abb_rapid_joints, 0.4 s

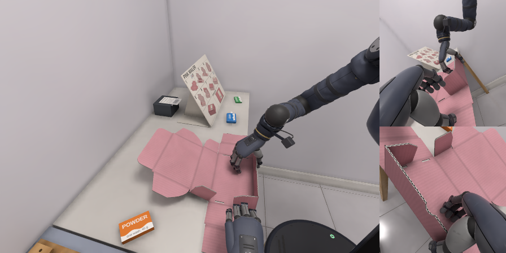R joints 27 28 -54 119 22 -87 39, 419 -55 22, -14 -5 -99, 91 39 -15, 56, tips 15 10 125, 21 81 125, 4 80 125, -12 76 122, -28 78 109. L joints 5 42 -8 97 111 -76 -80, 421 205 66, 6 -56 -83, -8 82 -56, 57, tips 15 -11 125, 21 -82 125, 4 -83 125, -13 -83 122, -28 -85 109. Torso joints 684. Base. Camera 474 461 543, 25 -79 -56, -96 -28 -4
T_ROB_R: MoveAbsJ [27.5,27.6,-54.4,119.0,22.5,-86.8,38.9], vmax, fine, tool0;
T_ROB_R: g_MoveTo 55.9;
T_ROB_R: Set_thumb [15.2,9.6,124.7];
T_ROB_R: Set_index [21.1,81.4,124.9];
T_ROB_R: Set_middle [3.9,79.6,125.1];
T_ROB_R: Set_ring [-12.5,75.8,122.0];
T_ROB_R: Set_little [-27.6,77.6,109.4];
T_ROB_L: MoveAbsJ [4.7,41.9,-8.0,96.8,111.5,-76.1,-80.2], vmax, fine, tool0;
T_ROB_L: g_MoveTo 57.1;
T_ROB_L: Set_thumb [15.3,-10.6,124.6];
T_ROB_L: Set_index [20.7,-82.5,125.5];
T_ROB_L: Set_middle [4.0,-82.9,124.9];
T_ROB_L: Set_ring [-12.6,-83.3,121.6];
T_ROB_L: Set_little [-27.6,-85.3,109.1];
Set_torso [684.4];
Set_base [0.0,0.0,0.0];

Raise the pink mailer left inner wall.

T_ROB_R: MoveAbsJ [27.4,27.6,-54.7,118.0,22.9,-86.9,38.5], vmax, fine, tool0;
T_ROB_R: g_MoveTo 54.8;
T_ROB_R: Set_thumb [15.3,10.8,124.8];
T_ROB_R: Set_index [21.3,79.4,125.5];
T_ROB_R: Set_middle [3.9,80.2,125.3];
T_ROB_R: Set_ring [-12.5,76.1,122.0];
T_ROB_R: Set_little [-27.5,78.3,109.5];
T_ROB_L: MoveAbsJ [-2.6,43.3,-4.0,92.9,112.0,-73.8,-87.3], vmax, fine, tool0;
T_ROB_L: g_MoveTo 57.0;
T_ROB_L: Set_thumb [15.7,-10.3,124.5];
T_ROB_L: Set_index [21.4,-82.6,126.1];
T_ROB_L: Set_middle [4.0,-83.1,124.8];
T_ROB_L: Set_ring [-12.7,-83.6,121.4];
T_ROB_L: Set_little [-27.6,-84.7,109.3];
Set_base [-0.1,0.0,0.0];
